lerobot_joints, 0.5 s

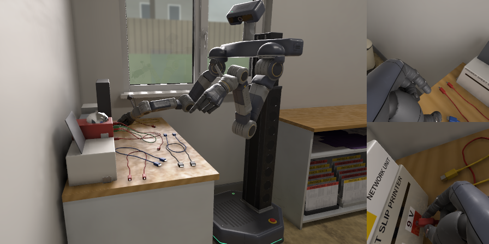R joints 35 42 -51 56 -25 -63 156, 672 -445 798, 84 -18 -51, -31 -93 -18, 0, tips 6 42 121, 16 61 126, 7 45 62, -10 43 56, -22 41 51. L joints -3 27 21 122 3 -91 47, 524 266 997, 57 -46 -68, -64 -77 -1, 19, tips 15 -23 124, 15 -71 125, 6 -43 74, -10 -40 66, -22 -39 59. Torso joints 521. Base. Camera 1008 1091 1175, -46 -86 -23, -88 47 0
{"right_j1.pos": 35.3, "right_j2.pos": 42.3, "right_j3.pos": -51.0, "right_j4.pos": 56.4, "right_j5.pos": -24.9, "right_j6.pos": -63.2, "right_j7.pos": 155.8, "right_grip.pos": 0, "right_thumb_x.pos": 6.3, "right_thumb_y.pos": 42.3, "right_thumb_z.pos": 121.0, "right_index_x.pos": 15.8, "right_index_y.pos": 61.1, "right_index_z.pos": 126.3, "right_middle_x.pos": 6.9, "right_middle_y.pos": 45.2, "right_middle_z.pos": 62.3, "right_ring_x.pos": -10.0, "right_ring_y.pos": 43.4, "right_ring_z.pos": 55.8, "right_little_x.pos": -21.7, "right_little_y.pos": 41.4, "right_little_z.pos": 50.9, "left_j1.pos": -2.6, "left_j2.pos": 27.4, "left_j3.pos": 21.4, "left_j4.pos": 121.5, "left_j5.pos": 3.2, "left_j6.pos": -91.3, "left_j7.pos": 46.7, "left_grip.pos": 20, "left_thumb_x.pos": 15.3, "left_thumb_y.pos": -23.0, "left_thumb_z.pos": 124.3, "left_index_x.pos": 15.3, "left_index_y.pos": -70.9, "left_index_z.pos": 125.4, "left_middle_x.pos": 6.4, "left_middle_y.pos": -43.4, "left_middle_z.pos": 73.8, "left_ring_x.pos": -10.1, "left_ring_y.pos": -40.2, "left_ring_z.pos": 65.7, "left_little_x.pos": -21.6, "left_little_y.pos": -38.8, "left_little_z.pos": 59.5, "t1.pos": 520.9, "forward.pos": 0.0, "left.pos": 0.0, "turn_left.pos": 0.0}

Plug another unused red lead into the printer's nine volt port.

{"right_j1.pos": 31.0, "right_j2.pos": 44.7, "right_j3.pos": -50.4, "right_j4.pos": 50.6, "right_j5.pos": -27.8, "right_j6.pos": -63.2, "right_j7.pos": 162.1, "right_grip.pos": 0, "right_thumb_x.pos": 19.9, "right_thumb_y.pos": 74.0, "right_thumb_z.pos": 103.9, "right_index_x.pos": 24.0, "right_index_y.pos": 18.7, "right_index_z.pos": 101.7, "right_middle_x.pos": 6.9, "right_middle_y.pos": 45.2, "right_middle_z.pos": 62.2, "right_ring_x.pos": -10.1, "right_ring_y.pos": 43.6, "right_ring_z.pos": 55.5, "right_little_x.pos": -21.3, "right_little_y.pos": 41.4, "right_little_z.pos": 50.9, "left_j1.pos": -2.6, "left_j2.pos": 27.5, "left_j3.pos": 21.3, "left_j4.pos": 121.1, "left_j5.pos": 3.1, "left_j6.pos": -91.1, "left_j7.pos": 46.8, "left_grip.pos": 20, "left_thumb_x.pos": 15.3, "left_thumb_y.pos": -23.1, "left_thumb_z.pos": 124.3, "left_index_x.pos": 15.3, "left_index_y.pos": -70.9, "left_index_z.pos": 125.4, "left_middle_x.pos": 6.4, "left_middle_y.pos": -43.5, "left_middle_z.pos": 74.0, "left_ring_x.pos": -10.2, "left_ring_y.pos": -40.2, "left_ring_z.pos": 65.3, "left_little_x.pos": -20.9, "left_little_y.pos": -39.5, "left_little_z.pos": 58.9, "t1.pos": 520.9, "forward.pos": 0.0, "left.pos": 0.1, "turn_left.pos": 0.0}
